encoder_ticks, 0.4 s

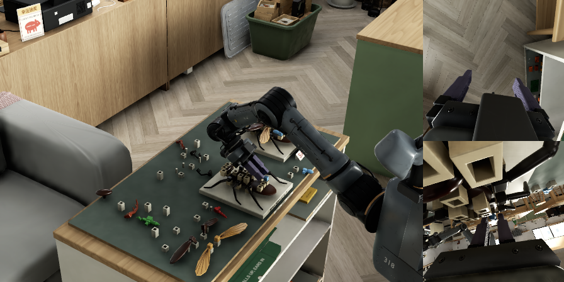R joints 151 47 100 83 33 95 11, 64 -650 928, -38 69 -62, -91 -41 10, 21. L joints 22 -10 -37 90 13 -115 26, 462 -36 707, 0 0 -100, 0 -100 0, 94. Torso joints 249. Base. Camera 1135 634 2110, -47 -70 -54, -84 55 2
3770,2581,3185,2992,2428,3126,2175,21,2302,1930,1629,3073,2197,744,2342,94,249,0,0,2048

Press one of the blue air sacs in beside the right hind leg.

3794,2591,3194,2953,2409,3166,2179,21,2302,1931,1629,3074,2197,743,2341,94,249,0,0,2048
